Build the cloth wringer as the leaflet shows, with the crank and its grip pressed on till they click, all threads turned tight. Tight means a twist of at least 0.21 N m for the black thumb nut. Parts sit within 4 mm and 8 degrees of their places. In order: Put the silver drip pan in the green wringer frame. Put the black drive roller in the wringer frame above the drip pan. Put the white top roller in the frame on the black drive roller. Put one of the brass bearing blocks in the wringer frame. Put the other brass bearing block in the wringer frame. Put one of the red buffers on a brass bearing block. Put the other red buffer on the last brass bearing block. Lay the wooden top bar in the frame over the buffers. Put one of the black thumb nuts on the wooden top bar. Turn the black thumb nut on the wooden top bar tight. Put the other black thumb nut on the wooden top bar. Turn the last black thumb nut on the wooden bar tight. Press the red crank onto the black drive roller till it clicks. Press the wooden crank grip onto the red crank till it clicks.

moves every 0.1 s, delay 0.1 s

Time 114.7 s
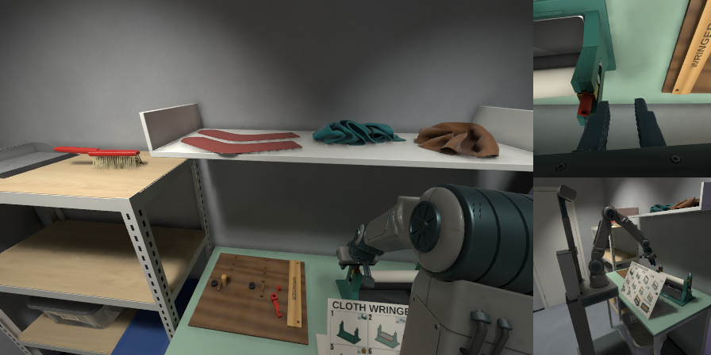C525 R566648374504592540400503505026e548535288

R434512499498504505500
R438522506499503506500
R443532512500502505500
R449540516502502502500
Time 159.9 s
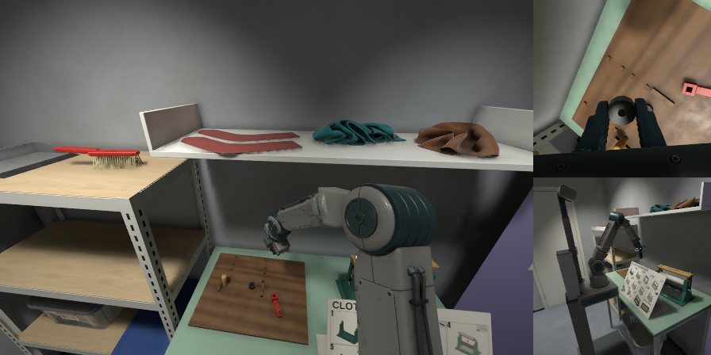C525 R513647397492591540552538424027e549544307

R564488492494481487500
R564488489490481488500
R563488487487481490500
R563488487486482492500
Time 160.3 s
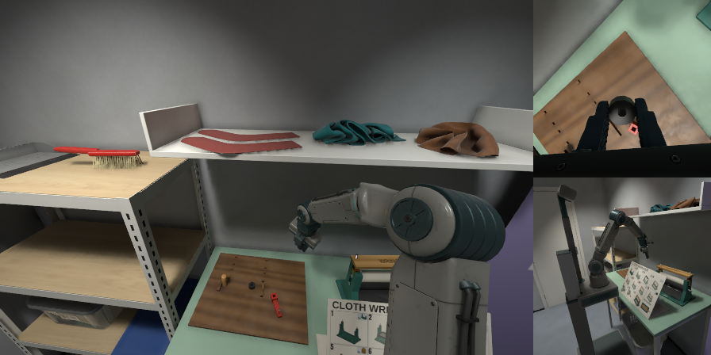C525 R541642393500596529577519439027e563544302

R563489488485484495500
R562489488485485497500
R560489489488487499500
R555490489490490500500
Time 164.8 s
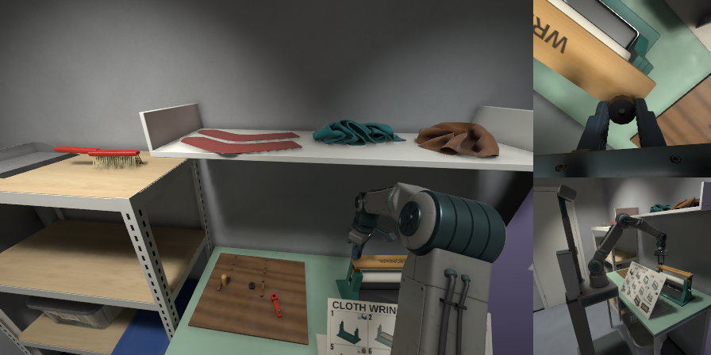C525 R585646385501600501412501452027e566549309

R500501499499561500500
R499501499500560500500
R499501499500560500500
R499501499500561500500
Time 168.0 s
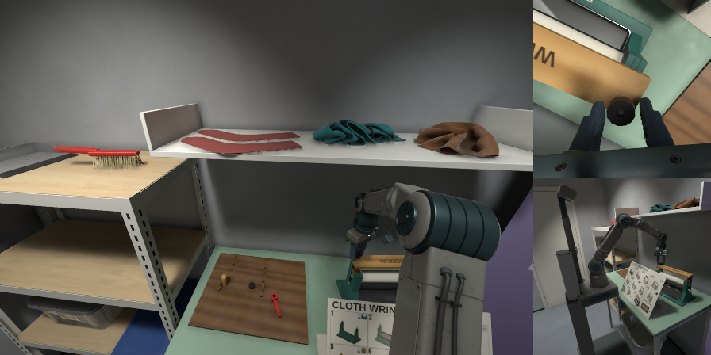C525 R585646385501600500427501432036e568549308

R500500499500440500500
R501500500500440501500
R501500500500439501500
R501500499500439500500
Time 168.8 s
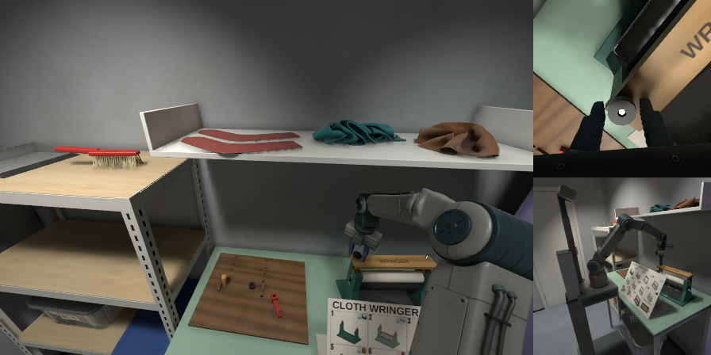C525 R585646385500600500581500442036e582553304

R500500500500470500500
R500500500500489500500
hold
R500500500500504500500
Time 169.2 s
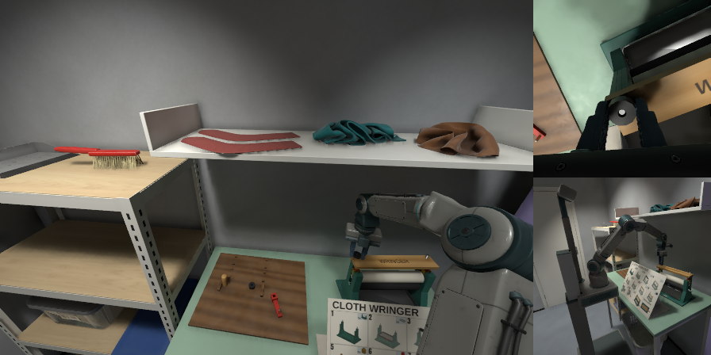C525 R585646385501600500594500466028e585554304

R500500500501522500500
R500500500501541500500
R500500500500553500500
R500500500499558500500
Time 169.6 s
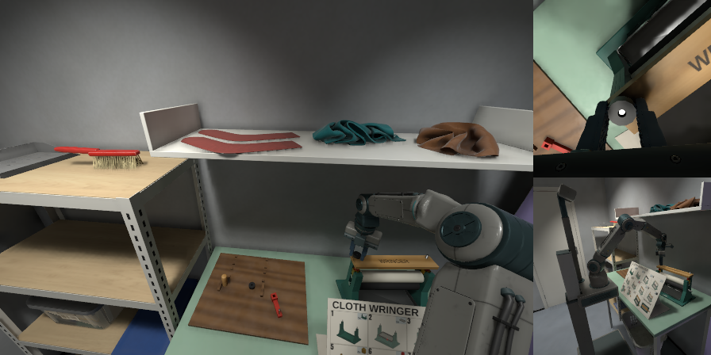C525 R585646385500600501565500424028e580552304

R500500500500560500500
R500500500500561499500
R500500500500561499500
R499500500500560500500
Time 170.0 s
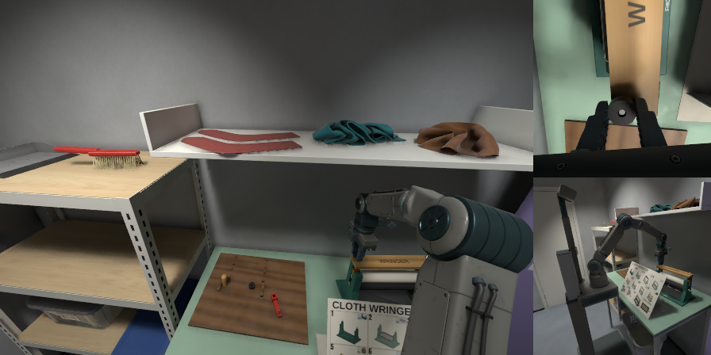C525 R585646385501600501482501402028e573550307

R499500500500560500500
R499500500500561500500
R499501500499561500500
R499501500499560500500
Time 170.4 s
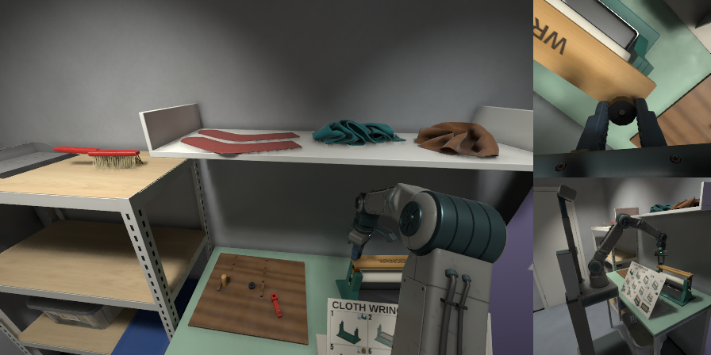C525 R585646385501600500412501453028e566549309

R499501500500560499500
R499501500500561499500
R499501500500561500500
R499501500500561500500
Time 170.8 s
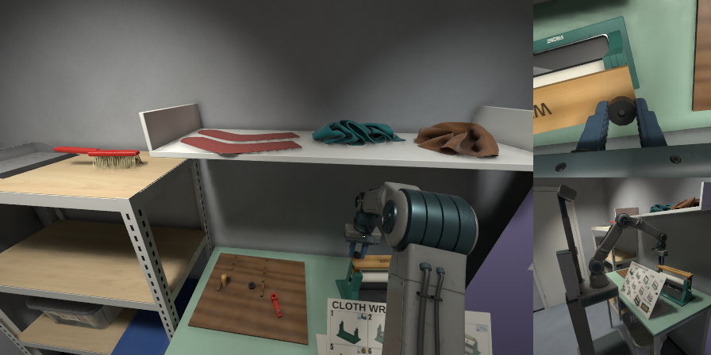C525 R585646385501600499408501539028e560549311

R499501500500560499500
R499501500500560499500
R499501500500561499500
R499501500500561499500
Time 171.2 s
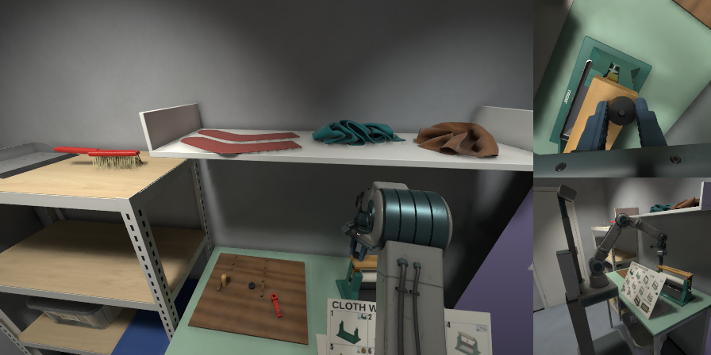C525 R585646385500600499473501596027e554550314

R499500500500560499500e489501503
R499500500500559500500
R499500500501557500500
R499500500501550499510
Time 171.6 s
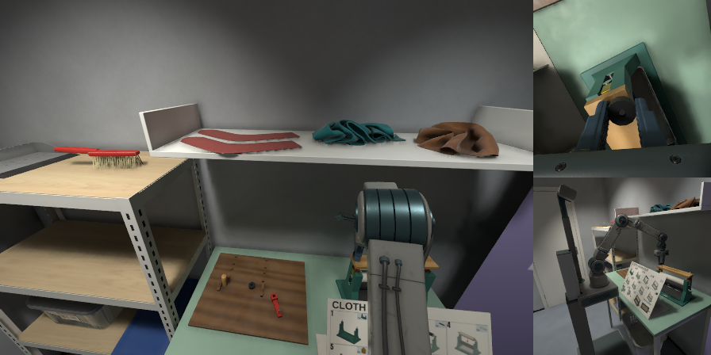C525 R586646385499600500556500583027e549550315

R499500500500531499500
hold
R501500500500502500500
hold
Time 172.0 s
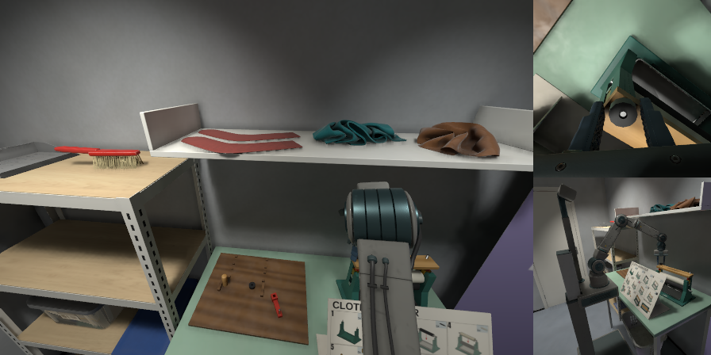C525 R585646385500600500577500564037e547551316

hold
hold
R500500500500478500500
R500500500500457501500
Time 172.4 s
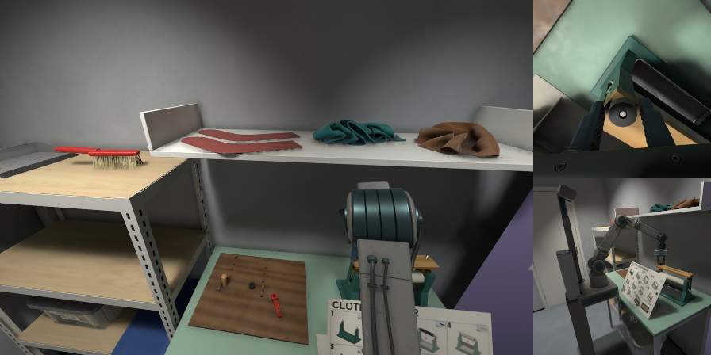C525 R585646385500600500569500573037e548550316

R501500500500445501500
R501500500500441500500
R500500500500440500500
R500500500499440501500
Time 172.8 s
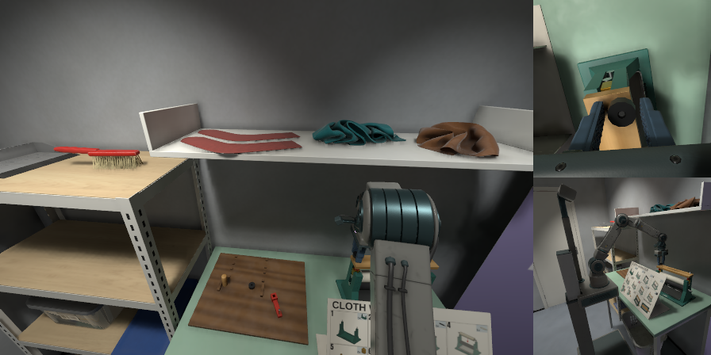C525 R585646385500600500491500600037e553549314

R500500500499440501500
R500500500500439500500
R500500500500439500500
R500499500500440501500
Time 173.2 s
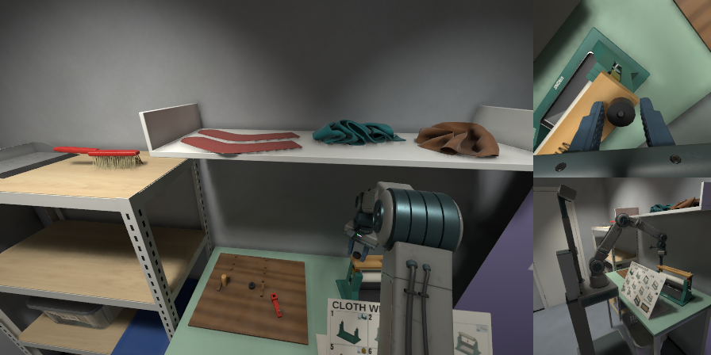C525 R585646385501600500417501555037e559549312

R500500500500440501500
R500500500500439500500
R499500499500439500500
R500500500499440501500
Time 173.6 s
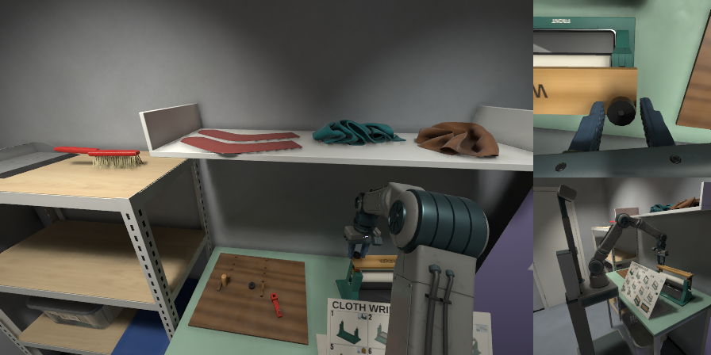C525 R585646385501600500405501470037e565549309

R501500500499440501500
R500500500500440500500
R499500499501439500500
R500500499500439501500
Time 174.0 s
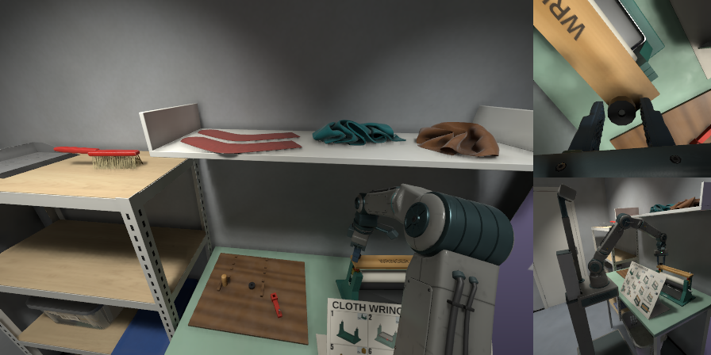C525 R585646385501600500464501407037e571550307

R501500500500440501500
R501500500500440500500
R500499499500439500500
R500500499500440500500
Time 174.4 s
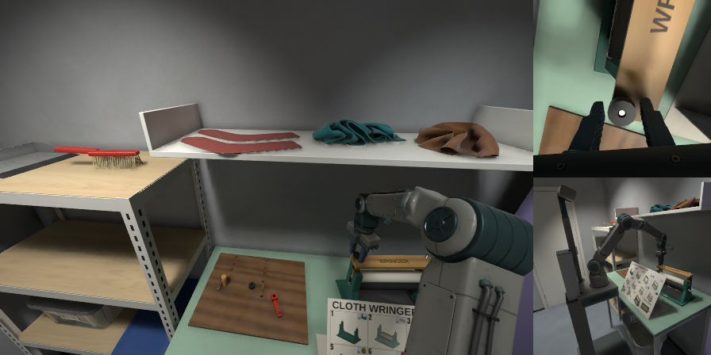C525 R585646385501600500550500414037e578552305

R501500500500443501500
R501500501500450501486
R500500500500470500500
R500500500500489500500
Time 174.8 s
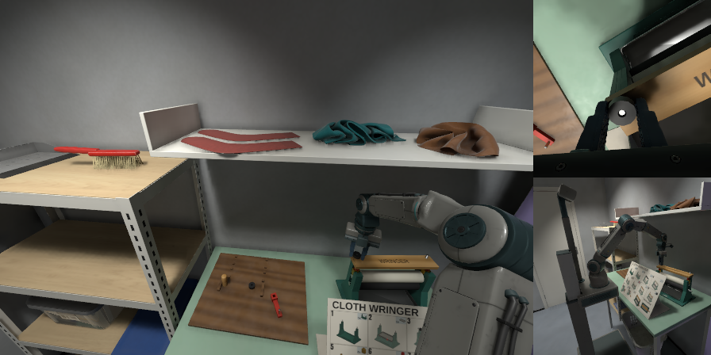C525 R585646385500600500594500465028e584554304

hold
R500500500500504500500
R500500500500521500500
R500500500500541500500
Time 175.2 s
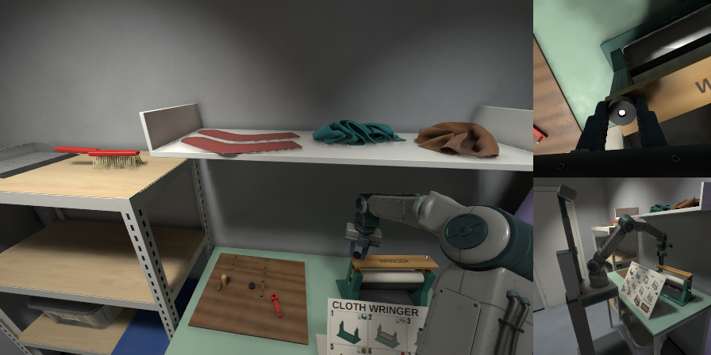C525 R585646385500600500589500455028e583554304

R500500500500554500500
R500500500500559500500
R499500500500560499500
R499501500500560499500
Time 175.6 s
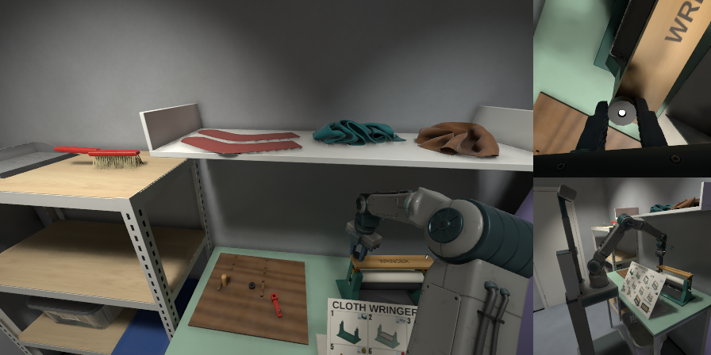C525 R585646385501600501526501404028e576551306

R499501500500560499500
R499501500500561500500
R499501500500561500500
R499501500500560500500e488499505
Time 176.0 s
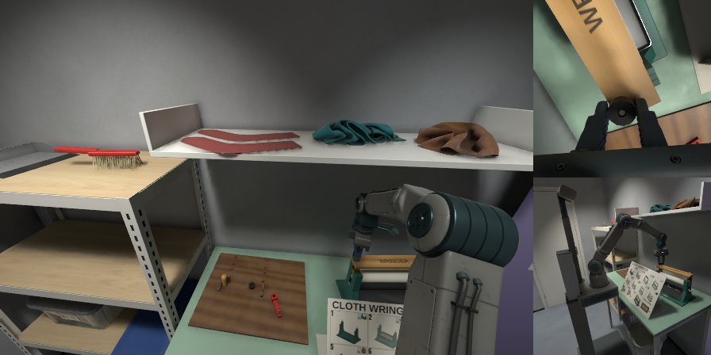C525 R585646385501600501441501419028e569549308

R499501500500560500500
R499501500500561500500
R499501500500561500500
R499501500500560499500
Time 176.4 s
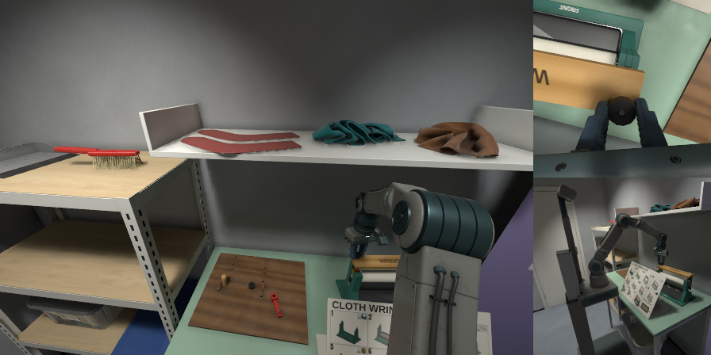C525 R585646385501600500400501495028e563549310

R499501500500560499500
R499501500500561500500
R499501500500561500500
R499501500500560500500
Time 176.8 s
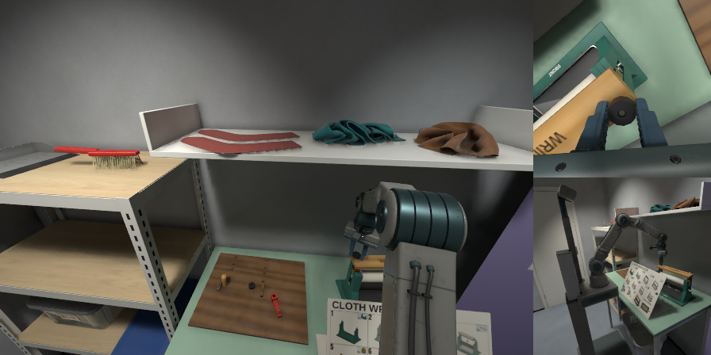C525 R585646385500600500434500575028e557549312

R499501500500560500500
R499501500500561499500
R499501500500561499500
R499501500500560499500
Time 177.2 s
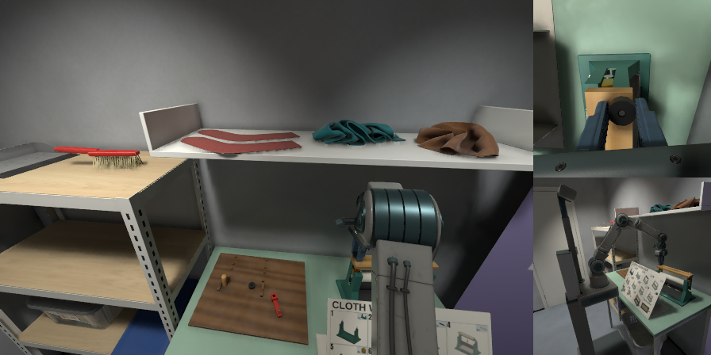C525 R586646385500600500517500599028e551550315

R499501500500557500500
R499501500500550500510
R499501500500530500509
R500500500500511499500
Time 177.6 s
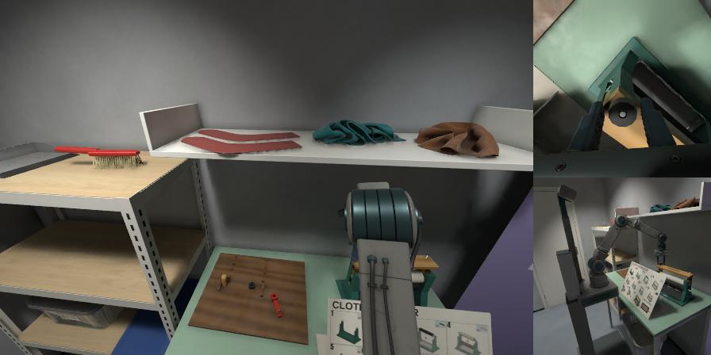C525 R585647385499600500575501566037e546551317

hold
R500500500500496500500
R500500500500479501500
R501500500500459501500
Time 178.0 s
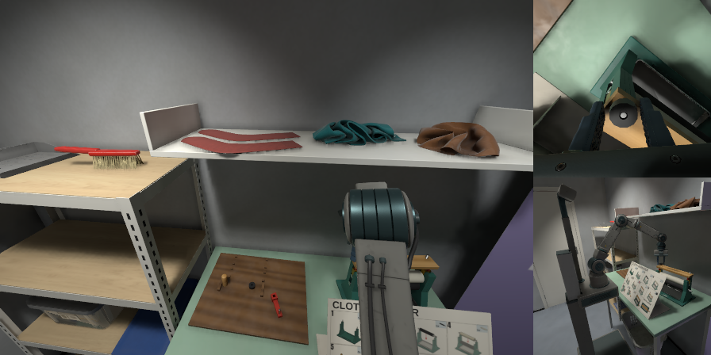C525 R585647385500600500568500573037e547551316

R501499500500446500500
R500500500500442500500
R500500500500440501500
R500500500499439501500
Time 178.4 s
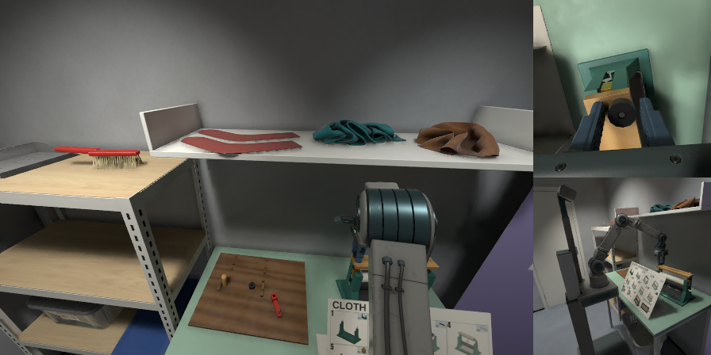C525 R585647385500600500492500600037e553550314

R500500500500439500500
R499500500500440500500
R500500500500440501500
R501500500499439501500
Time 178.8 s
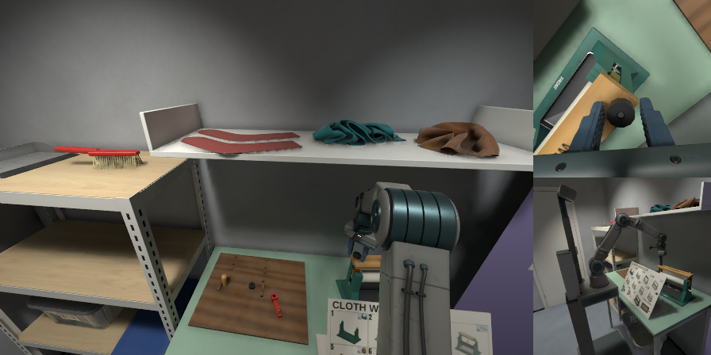C525 R585647385501600500417501556037e559549312

R500500500500439500500
R499500500500440500500
R500499499500440500500
R501500500500440501500e518501494
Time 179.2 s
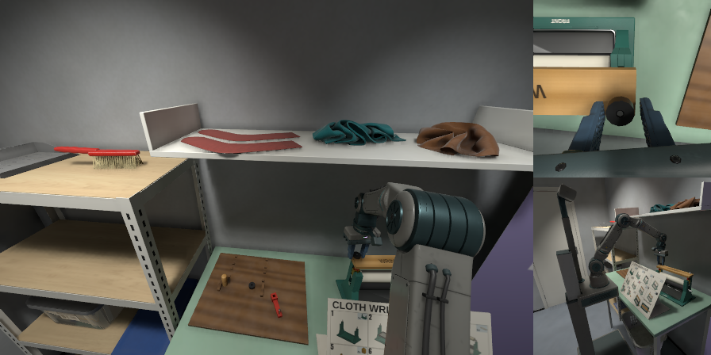C525 R585647385501600500405501470037e564549310

R500500500500439501500
R500500500500439500500
R500500499500440500500
R500500499500440500500
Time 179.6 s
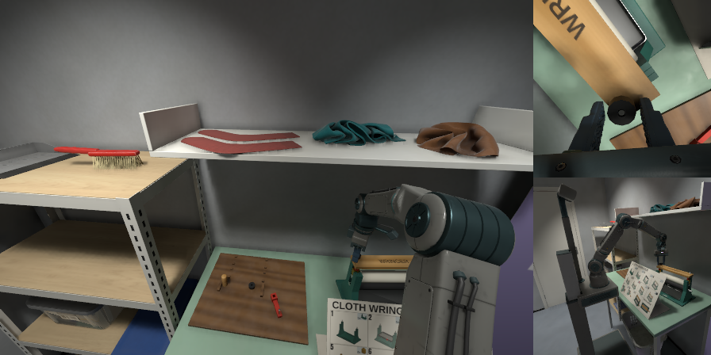C525 R585647385501600501464501407037e572550307

R501500500500439500500
R500500500500439500500
R500500500500440501500
R500500499500441501500
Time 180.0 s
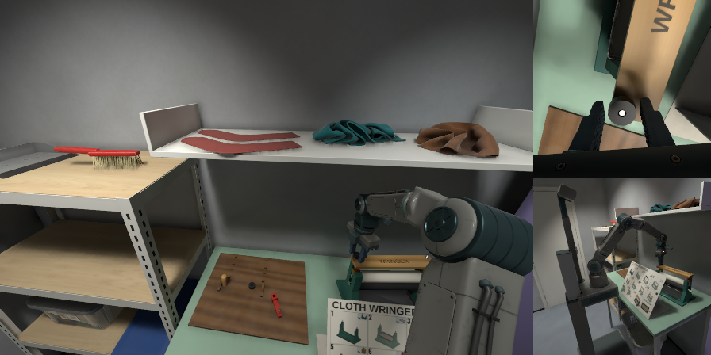C525 R585647385501600501550500413037e578552305

R501500500500443500500
R501499500500450500486
R500500500500469500500
hold
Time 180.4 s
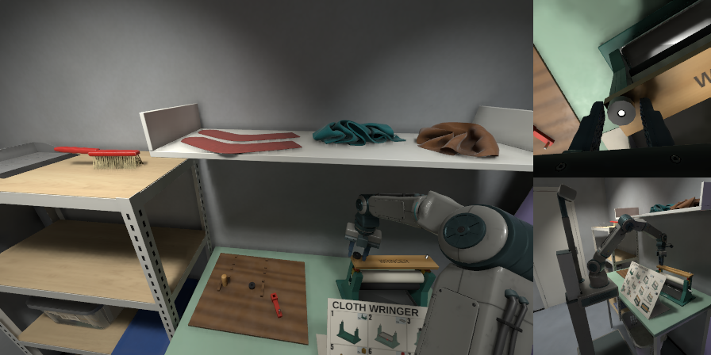C525 R585647385500600500594500465027e584554304

hold
hold
hold
hold
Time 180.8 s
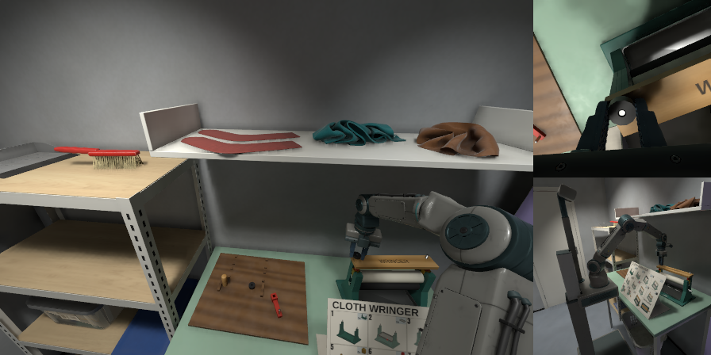C525 R585647385501600501594500466027e584554304

hold
R500500500500521500500
R500501500500543500500
R500501500500555500500
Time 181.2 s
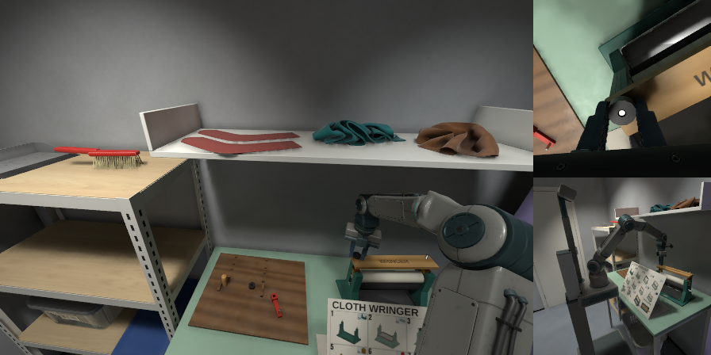C525 R585647385501600501580500439027e582553304

R500501500500558500500
R500501500500560500500
R499501500500561500500
R499501500500561499500
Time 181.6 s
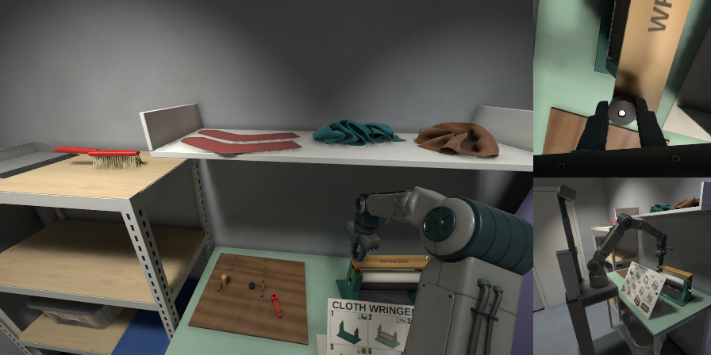C525 R585647385500600501504501400027e574551306

R499501500499560499500
R499501500499560500500
R499501500500560500500
R499501500500561500500e489499504
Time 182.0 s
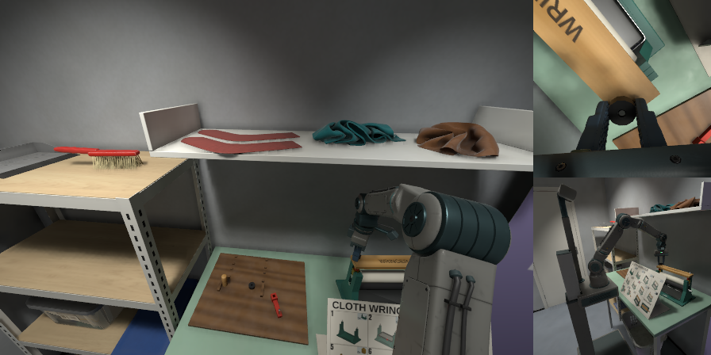C525 R585647385501600500425501434027e567549309

R499501500500561500500
R499501500500561500500
R499501500500560499500
R499501500500560499500
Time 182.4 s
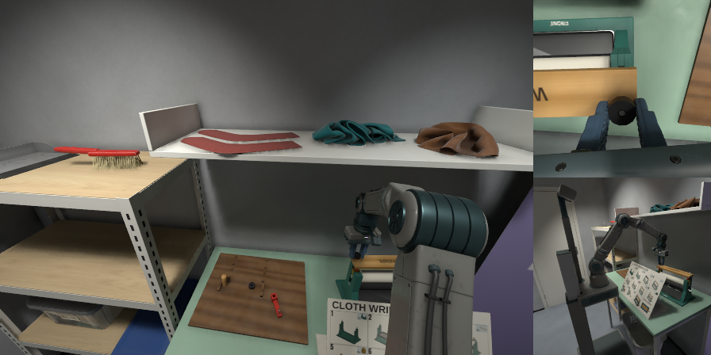C525 R585647385501600500402501517027e562549311

R499501500500561500500
R499501500500561500500
R499501500500560500500
R499501500500560500500
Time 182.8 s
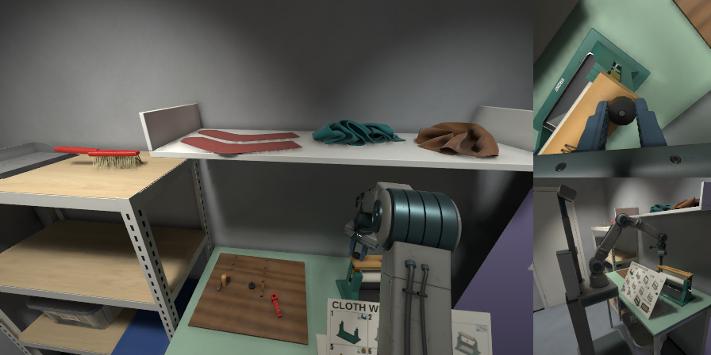C525 R585647385500600500452500588027e556549313

R499501500500561500500
R499501500500561499500
R499501500500560499500
R499501500500556499500
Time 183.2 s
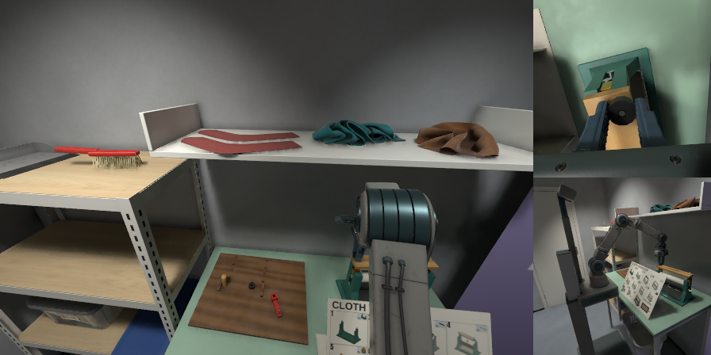C525 R586647385500600500538500592027e550550315

R499501500500550500510
R499501500500531500500
hold
hold
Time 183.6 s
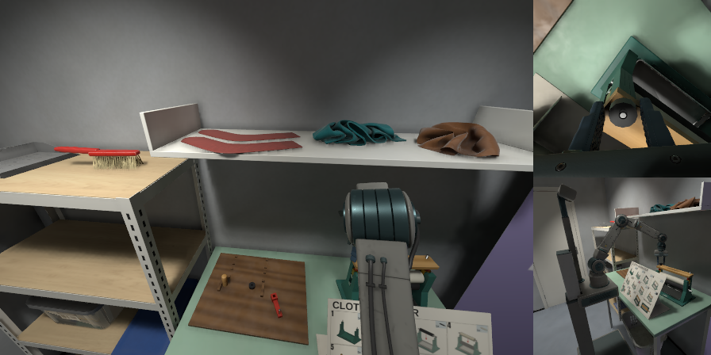C525 R585647385499600500577501564037e546551317

R501499500500496500500
R500500500500479500500
R500500500500460500500
R500500500500448500500
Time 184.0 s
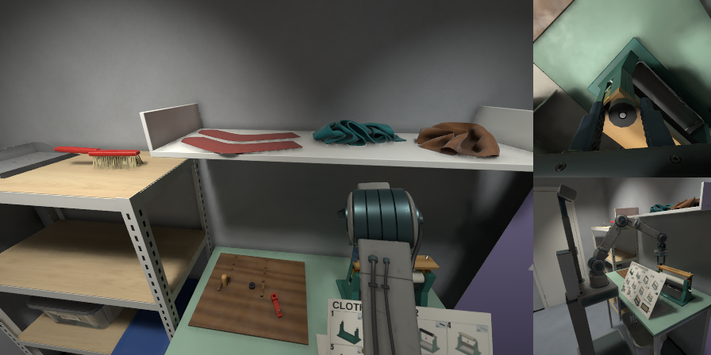C525 R585647385500600500554501584037e548551316

R500499500500443501500
R500500500500441501500
R500500500500440501500
R500500500500440500500
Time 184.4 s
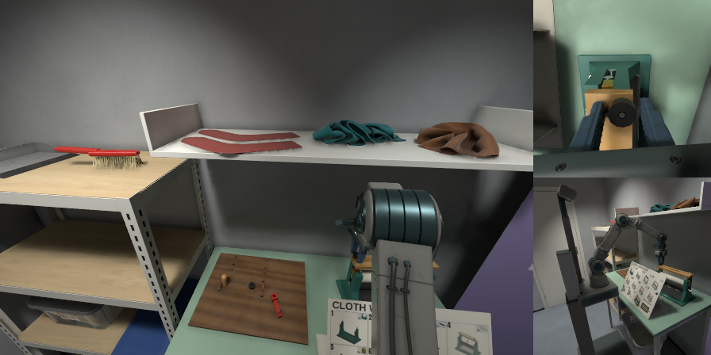C525 R585647385500600499472501596037e554550314

R500500501500440500500
R500500500500440501500
R500500500499441501500
R500500500500441500500
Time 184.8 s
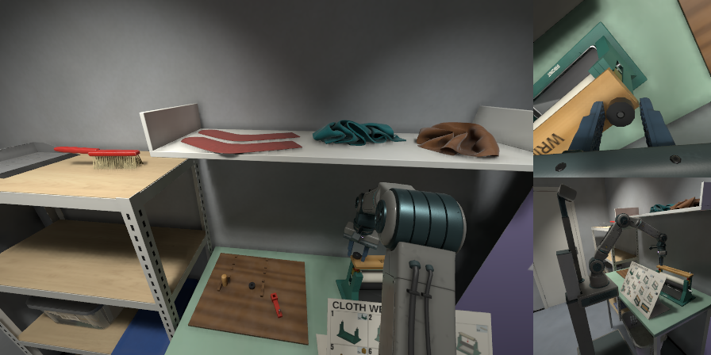C525 R585647385500600499408501539037e560549312

R500500500500440500500
R500499499500440501500
R500500499500441501500
R500500500500441500500
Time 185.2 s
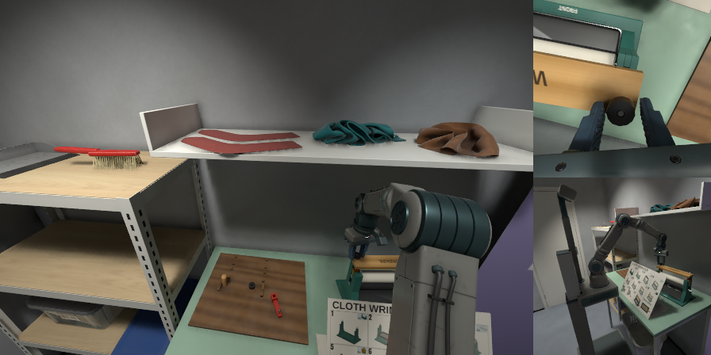C525 R585647385501600500411501454037e566549309

R500500500500440500500
R500500500500440500500
R500500499500441501500
R500500500500441501500
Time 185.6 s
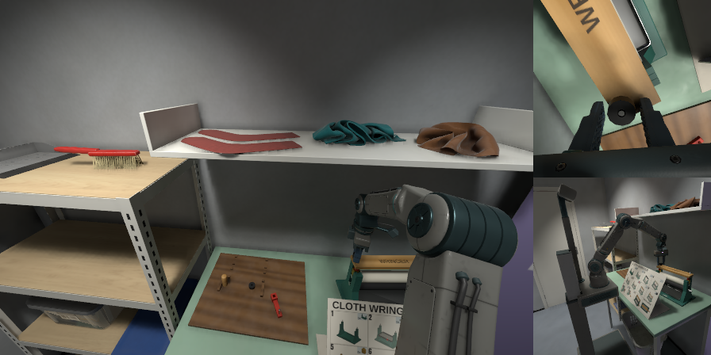C525 R585647385501600500479501402037e572550307

R500500500500441500500e520505494
R501500500500444500500
R501500499500451500482
R500500500500470501500
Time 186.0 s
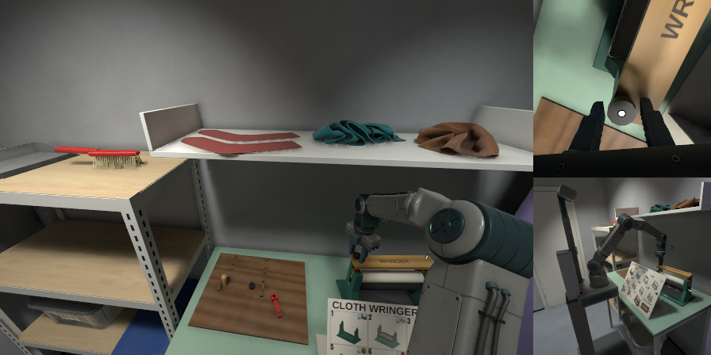C525 R585647385501600500557500418036e580552305

hold
hold
R500500500500504500500
R500500500500523500500
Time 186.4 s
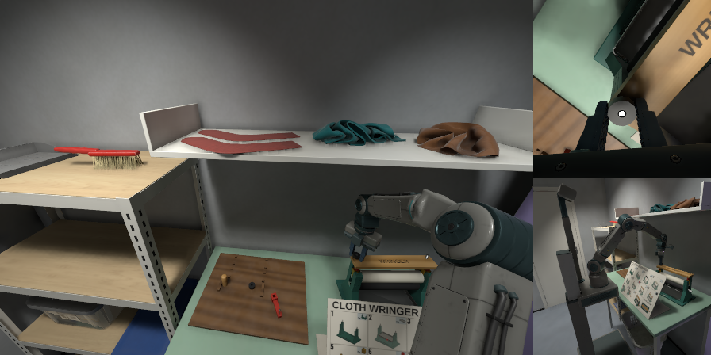C525 R585647385500600500563500422028e581553305

R500500500500544500500
R499500500500554499500
R499500500500556499500
R499500500500557499500
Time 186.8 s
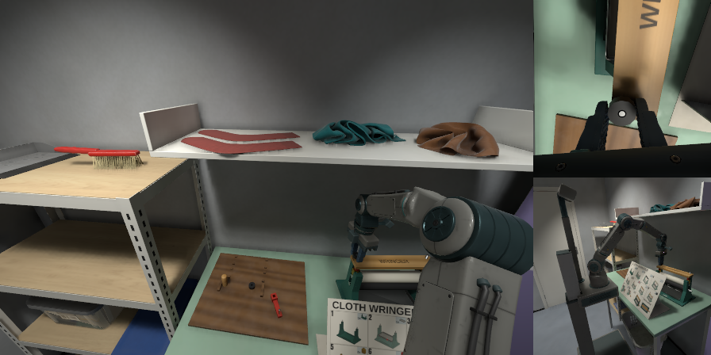C525 R585647385501600500496501400028e574551307

R499500500500557499500
R499500500500556500500
R499500500500556500500
R499500500500556499500
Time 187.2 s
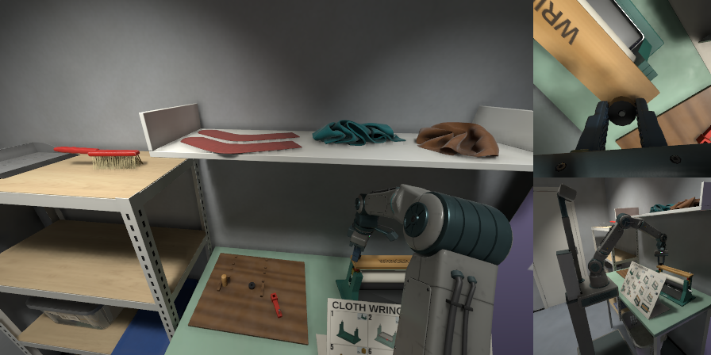C525 R585647385501600500423501436028e568550309

R499500500500556499500
R499500500500556499500
R499500500500557499500
R499500500500557499500
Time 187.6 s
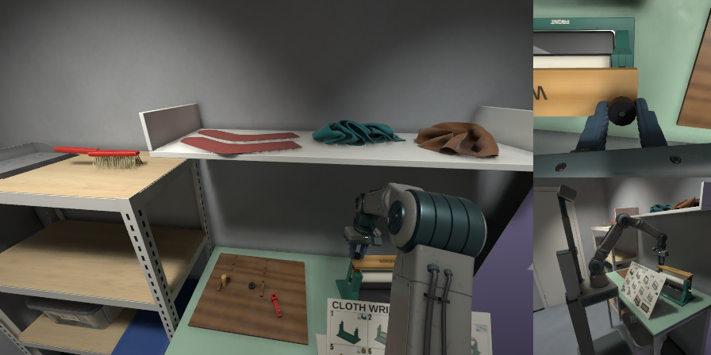C525 R585647385500600500401501514028e562549311

R499500500500556499500
R499500500500556499500
R499500500500556499500
R499500500500557499500
